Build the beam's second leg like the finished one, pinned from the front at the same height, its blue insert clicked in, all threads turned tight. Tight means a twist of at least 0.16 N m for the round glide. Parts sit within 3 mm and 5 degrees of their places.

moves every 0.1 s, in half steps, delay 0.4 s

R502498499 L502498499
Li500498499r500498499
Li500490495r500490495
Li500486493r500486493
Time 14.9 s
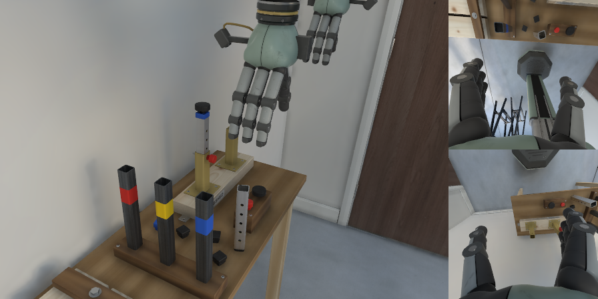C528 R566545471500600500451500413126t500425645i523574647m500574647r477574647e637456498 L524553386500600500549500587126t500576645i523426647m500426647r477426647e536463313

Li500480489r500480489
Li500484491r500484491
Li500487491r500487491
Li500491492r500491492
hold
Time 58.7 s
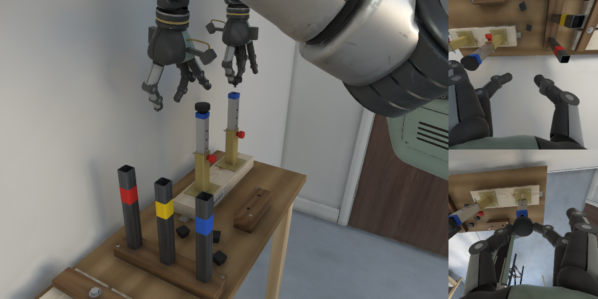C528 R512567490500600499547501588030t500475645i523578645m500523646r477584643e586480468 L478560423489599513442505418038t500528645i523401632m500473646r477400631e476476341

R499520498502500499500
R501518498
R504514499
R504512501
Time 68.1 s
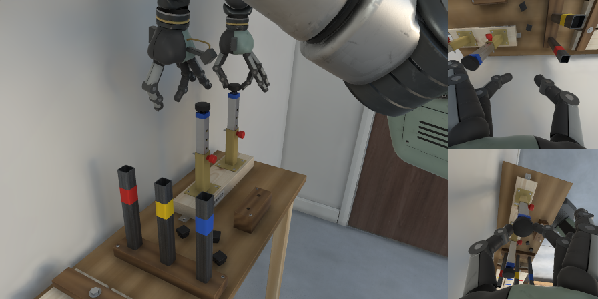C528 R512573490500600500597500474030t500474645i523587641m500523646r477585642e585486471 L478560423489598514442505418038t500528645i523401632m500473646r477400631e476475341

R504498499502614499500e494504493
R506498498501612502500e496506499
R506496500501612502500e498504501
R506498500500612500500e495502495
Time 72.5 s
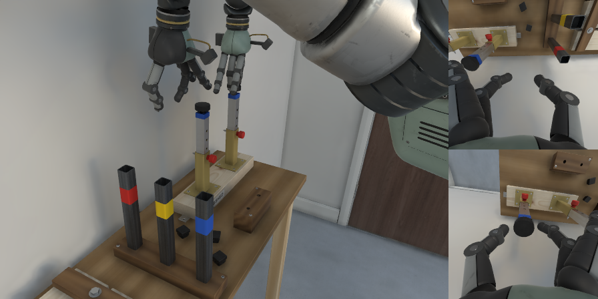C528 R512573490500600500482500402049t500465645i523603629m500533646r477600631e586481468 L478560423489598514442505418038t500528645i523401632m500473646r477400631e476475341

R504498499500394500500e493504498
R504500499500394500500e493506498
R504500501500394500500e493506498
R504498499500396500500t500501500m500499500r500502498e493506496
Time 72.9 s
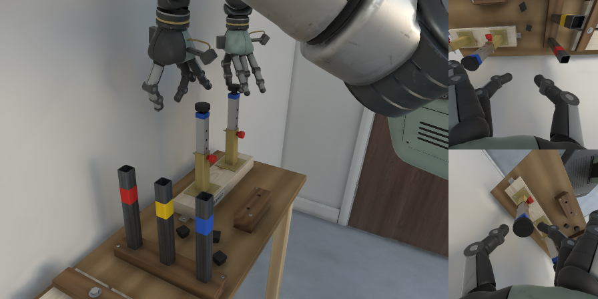C528 R512573490500600500557500418049t500465645i523603629m500533646r477600631e586481468 L478560423489599514442505418038t500528645i523401632m500473646r477400631e476476341

R504498499500394500500t500505500m500495500e495504497
R504498499500394500500e495504497
R504498501500396500500t500505500m500495500e495504497
R504498499500394500500t500505500m500495500r500503497e495506497
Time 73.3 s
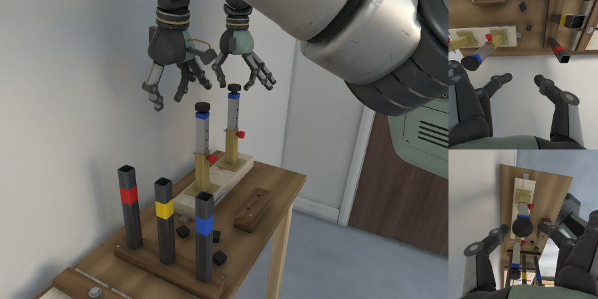C528 R512573490500600501599500483049t500465645i523603629m500533646r477600631e586481468 L478560423489598514442505418038t500528645i523401632m500473646r477400631e476475341

R504498499500394500500t500505500m500495500
R504498499500400500500t500505500m500495500
R504498499500428500500t500505500m500495500e493496491
R504500499500470500500t500503499m500497499
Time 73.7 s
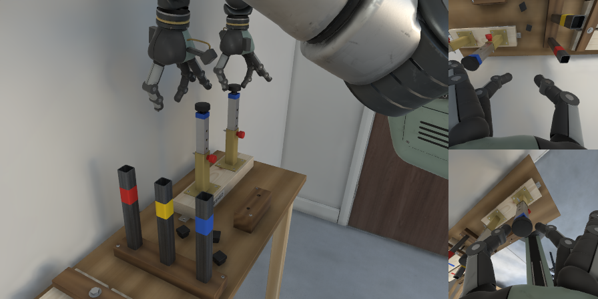C528 R512573490500600501581500559040t500470645i523603629m500528646r477599632e586481468 L478560423489598514442505418038t500528645i523401632m500473646r477400631e476475341

Rt500509497i500496503m500487496r500501499
R504500501498510501500t500515495i500494505m500478492r500498501
R504500499498548501500t500518494i500494505m500475490r500495504
R504498499500588500500i500494505m500474490r500495504
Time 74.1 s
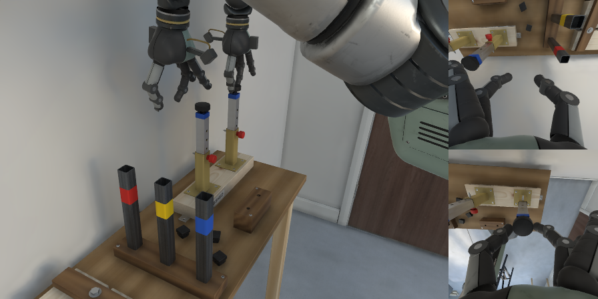C528 R512573490500600501533499594033t500473645i523603629m500524647r477599632e586479467 L478560423489598514442505418038t500528645i523401632m500473646r477400631e476475341

R504498499502608499500t500518494i500494505r500496503
R504498499500612500500i500493505r500497502
R504498499501610502500i500493504
R504498501501612502500i500493504r500498501e493522506
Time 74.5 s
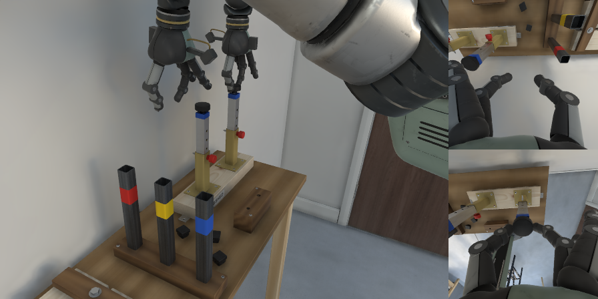C528 R512573490500600500553500584031t500474645i523597633m500523646r477593637e586480468 L478560423489598514442505418038t500528645i523401632m500473646r477400631e476475341

R504498501500610500500i500493504r500498501e493510498
R504498499500612500500i500493504r500497502e492504494
R504498499500610500500i500493504r500496502e495504495
R504498499500612500500i500493503e495506495
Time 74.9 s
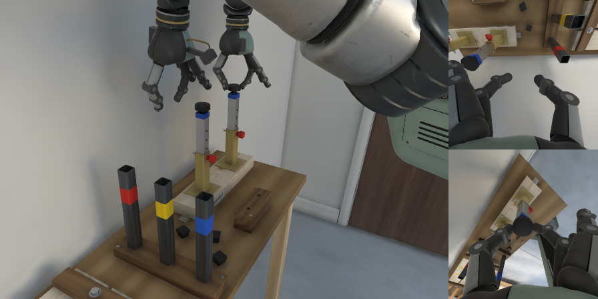C528 R512573490499600500598500518030t500474645i523589639m500523646r477590640e585486471 L478560423489598514442505418038t500528645i523401632m500473646r477400631e476475341

R504498499500614500500e495504495
R506498498500614500500r500497501e495504497
R506498498502610501500i500499501r500496502e493504498
R504498501502610501500e495502497
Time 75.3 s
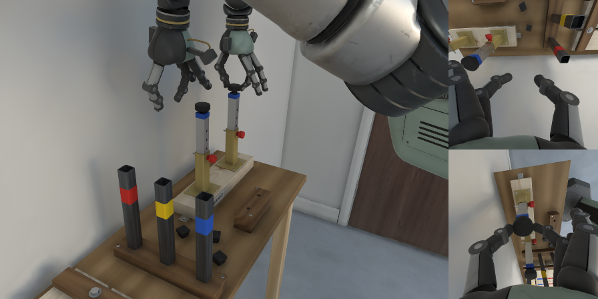C528 R512573490500600500580500440030t500474645i523582643m500523646r477586642e585486471 L478560423489598514442505418038t500528645i523401632m500473646r477400631e476475341

R504498501500612500500r500496502e495504495
R504498499500614500500e495506495
R504498499500614500500e495506495
R506496498501612502500e498502499
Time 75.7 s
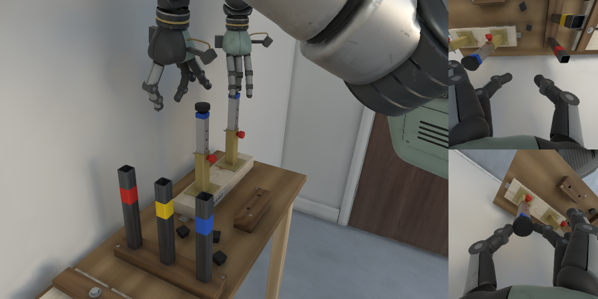C528 R512573490500600501509501400030t500474645i523578645m500523646r477582643e585486471 L478560423489598514442505418038t500528645i523401632m500473646r477400631e476475341

R506496500502612501500e495502497
R506498500502612499500e493506496
R504498499500614500500e492506494
R504496499500610500500e494504493
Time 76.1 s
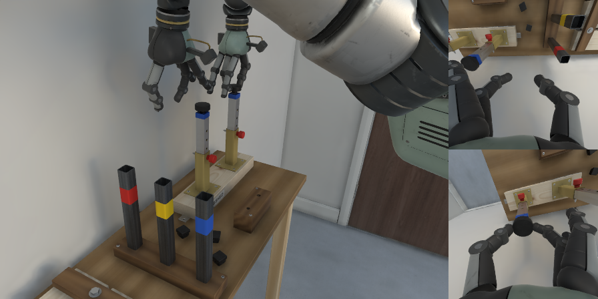C528 R512573490500600500432500427030t500474645i523578645m500523646r477579645e585486471 L478560423489599513442505418038t500528645i523401632m500473646r477400631e476475341

R506496498500612500500e494502493
R506496498500612500500e495504495
R506496498500612500500e493510498
R504498499500608500500t500514496m500480493r500499500
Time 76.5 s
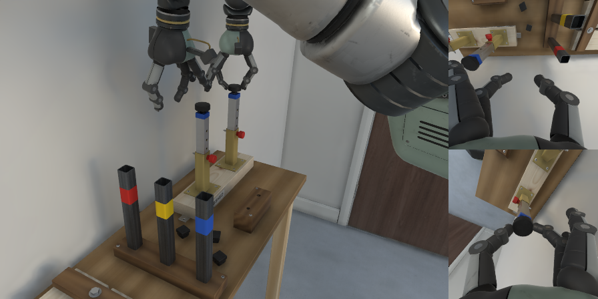C528 R512573490500600500400500501030t500474645i523578645m500523646r477579645e585486471 L478560423489598514442505418038t500528645i523401632m500473646r477400631e476475341

R504498499500584500500t500505499m500492498
R504498499500554500500t500499500m500500501r500501500
R504496499500526500500m500501500r500501500
R506498498500510500500
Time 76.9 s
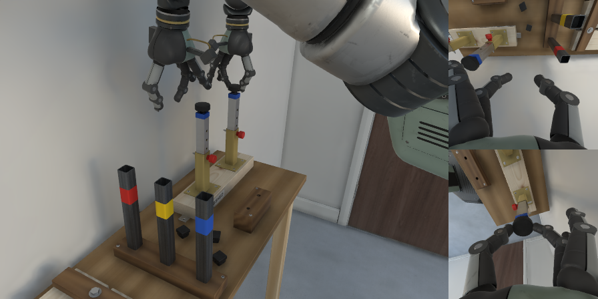C528 R512573490500600500441500580030t500474645i523578645m500523646r477579645e585488472 L478560423489598514442505418038t500528645i523401632m500473646r477400631e476475341

Rt500500499m500501499
Rt500498499m500502499
Rt500493500i500507496m500507500r500506496
Rt500492500i500514492m500508500r500513492
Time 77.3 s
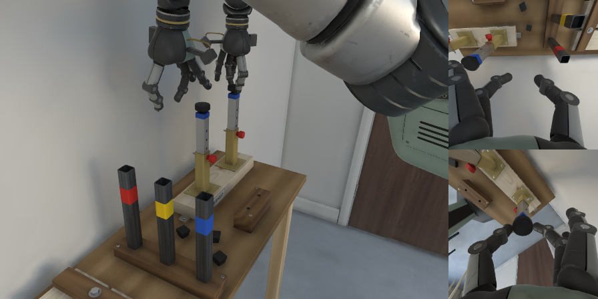C528 R512573490500600500463500593034t500472645i523578645m500524647r477579645e585490472 L478560423489598514442505418038t500528645i523401632m500473646r477400631e476475341

Rt500494500i500516491r500517490
Rt500497500i500516490r500513491
R504498499500494500500i500512491r500511492
R504498499500460500500i500508493r500506495e495492491
R504498499500420500500i500504496r500508493
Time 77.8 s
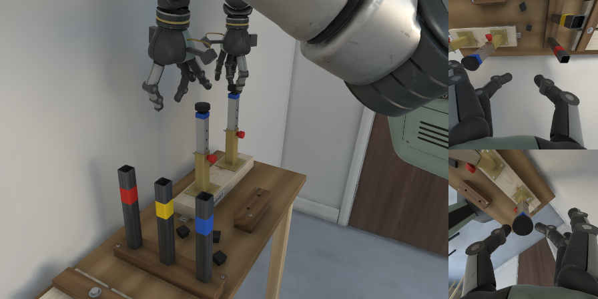C528 R512573490500600500463500593044t500468645i523583643m500530646r477583642e585490472 L478560423489598514442505418038t500528645i523401632m500473646r477400631e476475341

R506498498500400500500i500502498r500506494
R506498498500394500500i500505496r500503497e501478487
R504498499500392500500r500502498
R504498499500394500500
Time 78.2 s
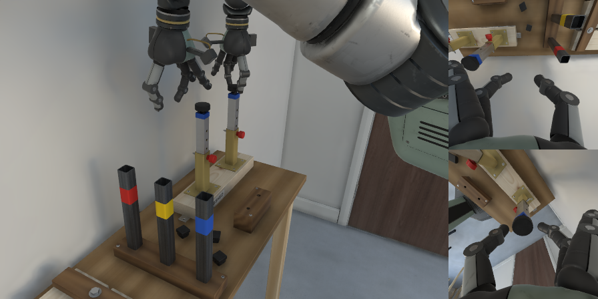C528 R512573490500600500452500588050t500466645i523598633m500533646r477597634e585489472 L478560423489598514442505418038t500528645i523401632m500473646r477400631e476475341

R504500499498394501500r500503498
R504498499498396501500i500502498r500504496e496498495
R504498499500394500500r500503497e496506499
R504500501500394500500r500501499e495506497
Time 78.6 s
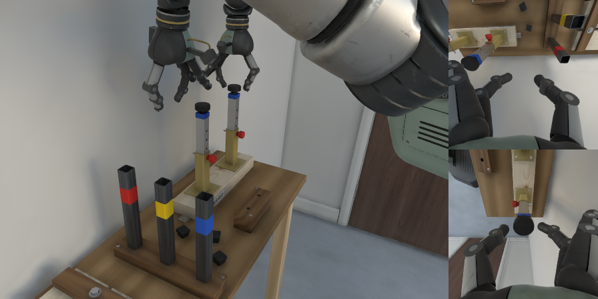C528 R512573490500600501402500520050t500465645i523600631m500533646r477600632e585483469 L478560423489598514442505418038t500528645i523401632m500473646r477400631e476475341

R504500501500392500500i500502498e495506497
R504498499500394500500e495504495
R504498499500396500500i500503497e493504496
R504498499500396500500e493506498
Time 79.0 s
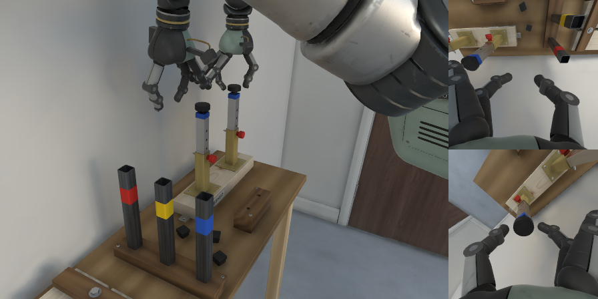C528 R512573490500600500412500453050t500465645i523601631m500533646r477602629e585482469 L478560423489598514442505418038t500528645i523401632m500473646r477400631e476475341

R504498499500392500500e493506498
R504498499500392500500e495506497
R504500499500392500500e495504495
R504498499500396500500e493506498
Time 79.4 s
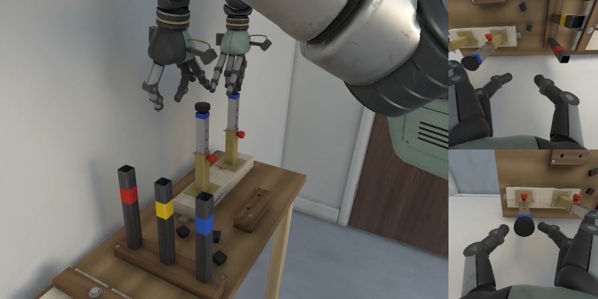C528 R512573490500600500471500404050t500465645i523601631m500533646r477602629e586481468 L478560423489598514442505418038t500528645i523401632m500473646r477400631e476475341

R504498499500394500500
R504498499500394500500e495504497
R506498498500394500500e494510500
R504498501500394500500t500501500i500502498m500499500e493508498
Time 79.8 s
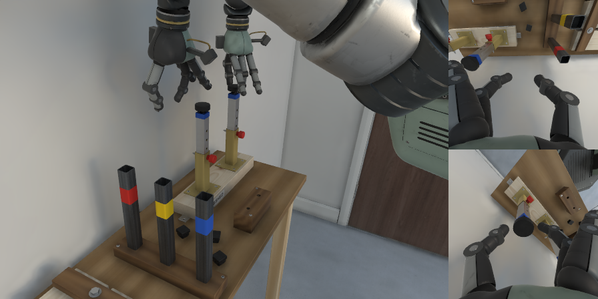C528 R512573490500600500549500413050t500465645i523601631m500533646r477602629e586481468 L478560423489599513442505418038t500528645i523401632m500473646r477400631e476475341

R504498499500394500500t500505500m500496500e493506498
R504498499500394500500e493504496
R504500499500392500500m500496500e495506497
R504500499500392500500t500505500m500496500e495504495
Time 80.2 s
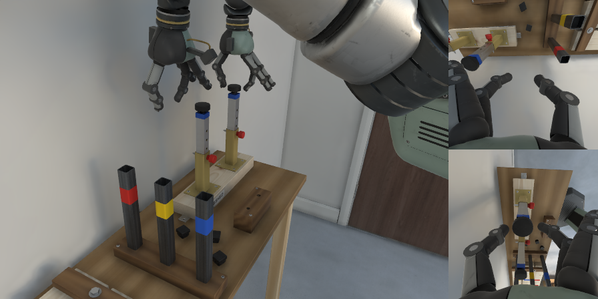C528 R512573490500600500596500473050t500465645i523601631m500533646r477602629e586481468 L478560423489598514442505418038t500528645i523401632m500473646r477400631e476475341

R504498499500394500500t500505500m500496500e495502495
R504496499500398500500m500496500
R504498499500432500500t500505500m500496500
R504500499500468500500t500505500m500496500
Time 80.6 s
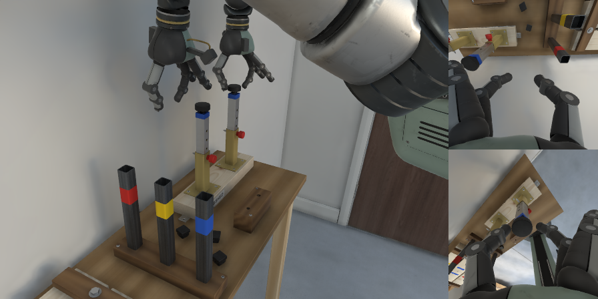C528 R512573490500600501587500550043t500469645i523600632m500530646r477602629e586481468 L478560423489599513442505418038t500528645i523401632m500473646r477400631e476475341

R506502498500494500500t500501500m500499500
R504500499500510500500t500505499i500502498m500491498r500498502
R504500501498548501500t500511496i500499501m500481494r500494505
R504500499500588500500t500516494i500495504m500474490
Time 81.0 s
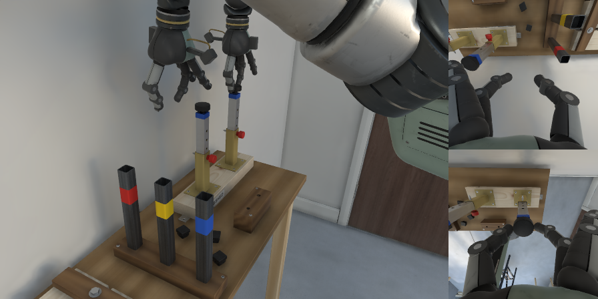C528 R512573490500600501536499593035t500473645i523600632m500526646r477602629e586479467 L478560423489598514442505418038t500528645i523401632m500473646r477400631e476476341

R504500501500606500500i500493505m500476491r500494505
R504498499501610502500t500517494i500493505m500475491r500494505
R504498499501610502500i500493505r500494505
R504498499500610500500i500493504r500493505e490522503
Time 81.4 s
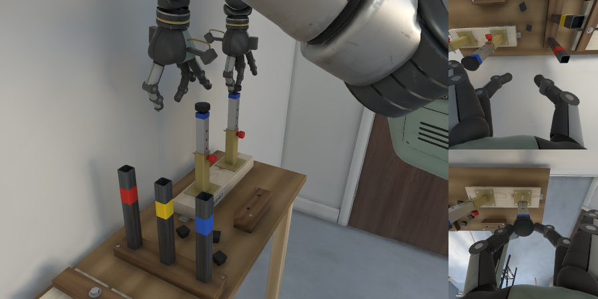C528 R512573490500600500546500589032t500475645i523599632m500524646r477601631e585480467 L478560423489598514442505418038t500528645i523401632m500473646r477400631e476475341

R504498501500614500500i500493504e491510496
R504498499500612500500e493506496
R504498499500612500500i500494503r500498501e495506497
R504498499500610500500i500494503r500497501e495506497
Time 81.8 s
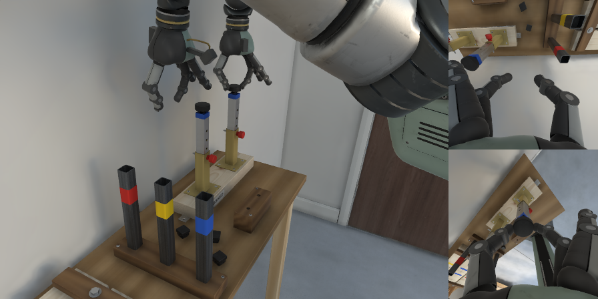C528 R512573490499600500596501529030t500475644i523591638m500523646r477594637e586486471 L478560423489598514442505418038t500528645i523401632m500473646r477400631e476476341

R504498501501610502500e493502496
R504498501501612502500i500496502r500496502e495500495
R506498498500614500500i500497501r500494503e495504495
R506498498502612499500e493506496
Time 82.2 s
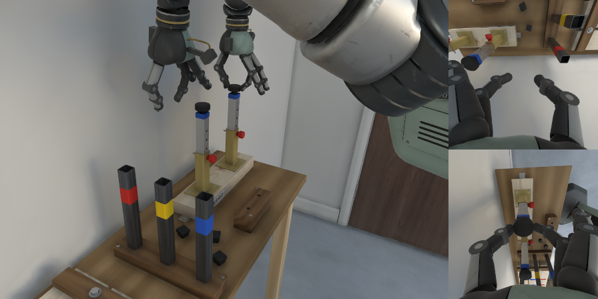C528 R512573490500600500585500447030t500475644i523584642m500523646r477588640e585487471 L478560423489598514442505418038t500528645i523401632m500473646r477400631e476475341

R504498501502610499500e495504495
R504498501501612502500r500496502e493504498
R504498499501614502500e493506498
R506498500500614500500e495504495
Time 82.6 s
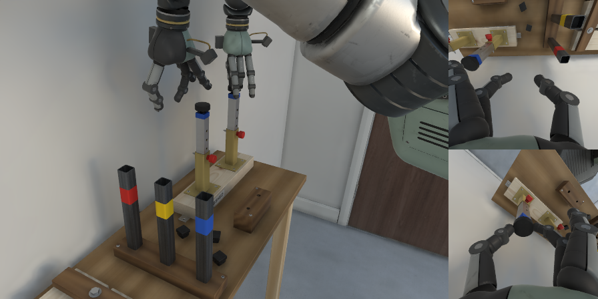C528 R512573490500600500518500402030t500475644i523579645m500523646r477584642e585486471 L478560423489598514442505418038t500528645i523401632m500473646r477400631e476475341

R506498500500612500500e492502494
R504498499502612499500e495506495
R504498499502614499500e493508496
R504498499500612500500e495504495
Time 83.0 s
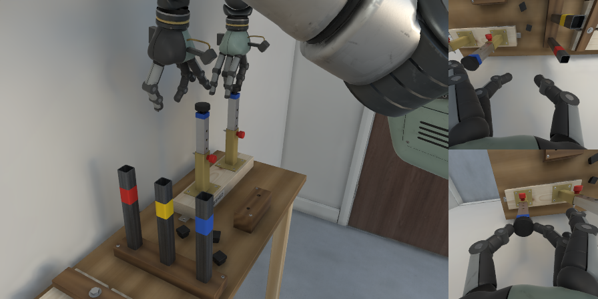C528 R512574490500600500440500420030t500475644i523577645m500523646r477579645e585487471 L478560423489598514442505418038t500528645i523401632m500473646r477400631e476475341

R504498499500610500500e494502493
R506496498500612500500e495502495
R506496498500614500500
R504498499500608500500t500514496m500480493e494520502
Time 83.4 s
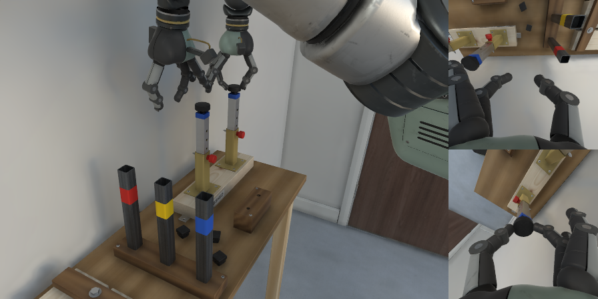C528 R512574490500600500400500491030t500475644i523577645m500523646r477578645e585487471 L478560423489598514442505418038t500528645i523401632m500473646r477400631e476475341

R504498499500586500500t500505499m500492498
R506498498500554500500t500499500m500500501e492502494
R506498498500526500500m500501500
Rt500499500
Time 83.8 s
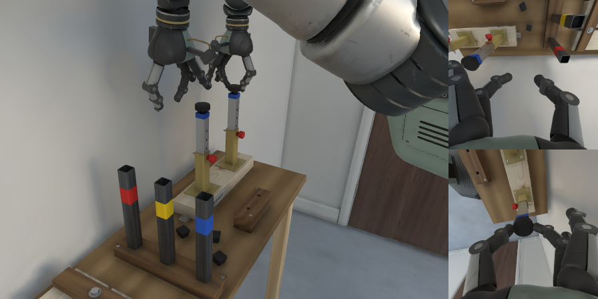C528 R512573490500600500426500567030t500475644i523577645m500523646r477578645e585487472 L478560423489598514442505418038t500528645i523401632m500473646r477400631e476475341

Rm500501499
R504498499500500500500t500498500m500502500
Rt500493500i500507497m500506500r500507496
Rt500491499i500516491m500507500r500514492
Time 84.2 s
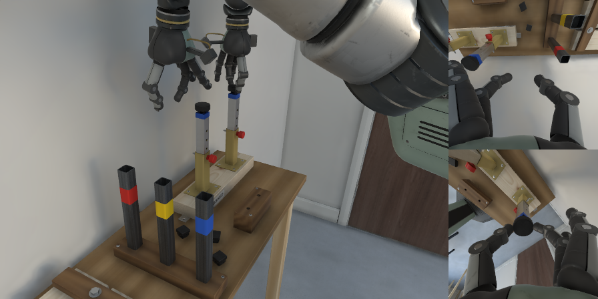C528 R512573490500600500463500593034t500473645i523577645m500525647r477578645e585488472 L478560423489598514442505418038t500528645i523401632m500473646r477400631e476475341

Rt500493500i500517491r500519488
Rt500497500i500515490m500503500r500516490
R504500499500494500500i500511491r500511492
R504500499500460500500i500508494r500507494
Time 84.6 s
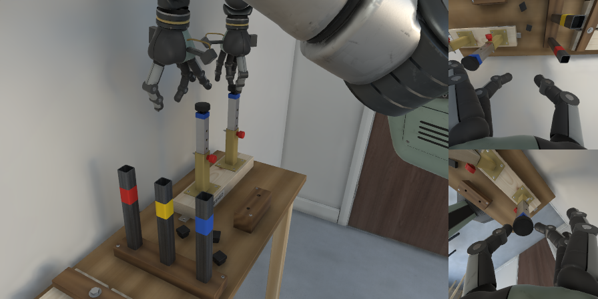C528 R512573490500600500463500593040t500470645i523580644m500528646r477581644e585488472 L478560423489598514442505418038t500528645i523401632m500473646r477400631e476475341

R504498499500422500500
R504498499500400500500r500504496e500478485
R504498499500396500500i500501499r500504496
R506498498500396500500
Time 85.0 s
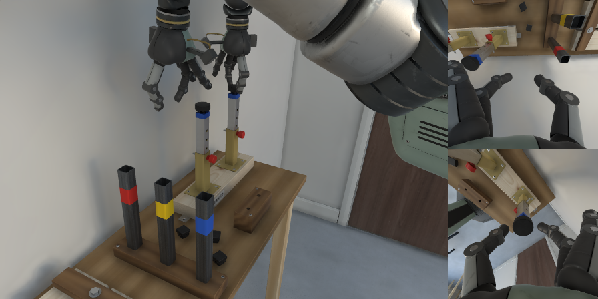C528 R512573490500600500458500591049t500466645i523598633m500533646r477600632e585488471 L478560423489598514442505418038t500528645i523401632m500473646r477400631e476475341

R506498498500396500500e498492492
R504498501498396501500e497500497
R504500501498396501500r500504496e496506499
R504500501500396500500e495506497
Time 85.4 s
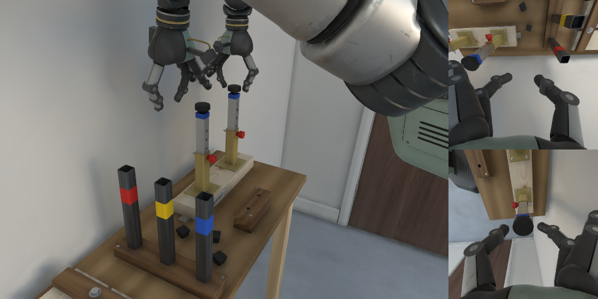C528 R512573490500600501405500531049t500466645i523602630m500533646r477598633e585482469 L478560423489598514442505418038t500528645i523401632m500473646r477400631e476475341

R504500499500396500500e493506496
R504498499500396500500r500507494e493504496
R504498499500394500500e493504496
R504498499500394500500r500504496e493506498
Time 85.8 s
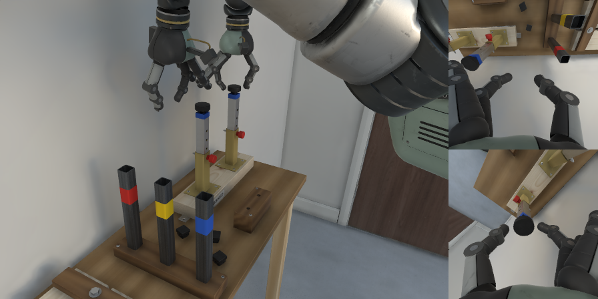C528 R512573490500600500407500464049t500466645i523602629m500533646r477598633e586482469 L478560423489598514442505418038t500528645i523401632m500473646r477400631e476475341

R504498499500396500500e493506498
R504500499500396500500e495504495
R504498499500394500500t500501500m500499500e495504495
R504498499500396500500t500505500m500496500e495506497
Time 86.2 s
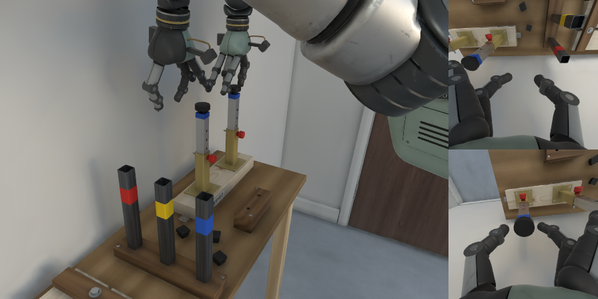C528 R512573490500600500459500409049t500466645i523602629m500533646r477602629e586481469 L478560423489598514442505418038t500528645i523401632m500473646r477400631e476475341

R504498499500396500500e495504497
R504500499500396500500t500505500m500495500e493506498
R504498499500396500500t500505500m500496500e495502495
R504498499500398500500t500505500m500496500e495506497
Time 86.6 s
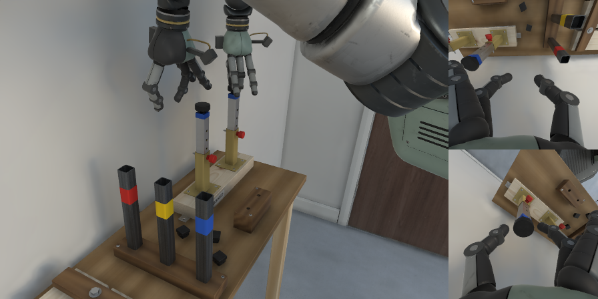C528 R512573490500600500535500406049t500466645i523602629m500532646r477598633e586481468 L478560423489599513442505418038t500528645i523401632m500473646r477400631e476475341

R504498499500400500500t500505500m500496500e493508498
R504498499500432500500t500505500m500496500
R504500499500470500500t500501500m500496500
Rt500502499
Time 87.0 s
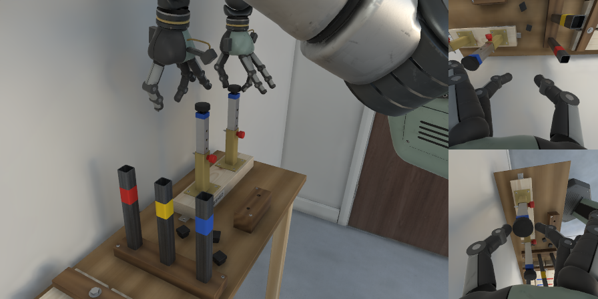C528 R512574490500600501591500458038t500471645i523602629m500527646r477598633e586481468 L478560423489599513442505418038t500528645i523401632m500473646r477400631e476475341

R504500499500508500500t500510497i500496503m500486496r500502498
R504500499500546500500t500517494i500494505m500477491r500499501
R504498499501586502500t500520493i500494505m500472488r500496503
R504498499501604502500i500494505r500495504
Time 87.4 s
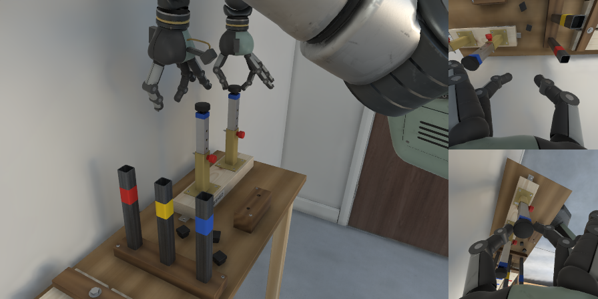C528 R512574490500600501600500498033t500474645i523602629m500525647r477598633e585481468 L478560423489598514442505418038t500528645i523401632m500473646r477400631e476475341

R502498499500610500500t500519493i500494505m500472488r500495504
R504498499500608500500i500493505r500494504e490520501
R503498497501608502500i500493504r500496503e496504499
R504498499501608502500i500493504e498502499
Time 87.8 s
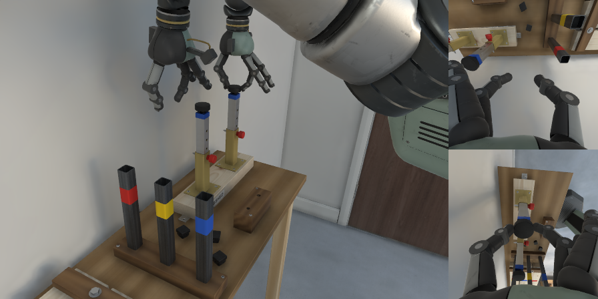C528 R512574490500600501590501457029t500476644i523597634m500523646r477595636e585483470 L478560423489598514442505418038t500528645i523401632m500473646r477400631e476475341

R504498499500606500500i500493504m500472489r500497502e495506495
R504498501500610500500i500493504r500499500e495504495
R502498501500610500500i500493504e495506497
R502498501502608501500i500494503r500499500e495504497
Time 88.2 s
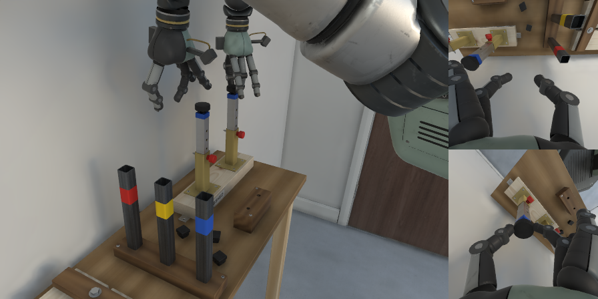C528 R512574490500600500531500405029t500476644i523589639m500523646r477590640e585487471 L478560423489598514442505418038t500528645i523401632m500473646r477400631e476475341

R503498503502608501500i500495502r500496502e495500495
R503498503500608500500r500494503e496502495
R503498503500608500500e493506496 L502498501
R503498503502610499500r500495502e495506495
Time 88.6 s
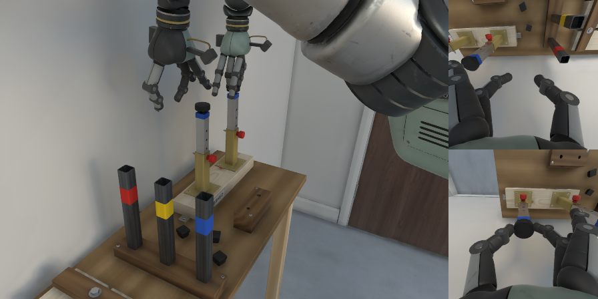C528 R512574489500600500453500412029t500476644i523582643m500523646r477588640e585487471 L478560423489598514442505418038t500528645i523401632m500473646r477400631e476475341

R505498503502604499500r500495502e495504495
R505496503502590499500
R507496502500572500500e495504497
R507498504501558502500
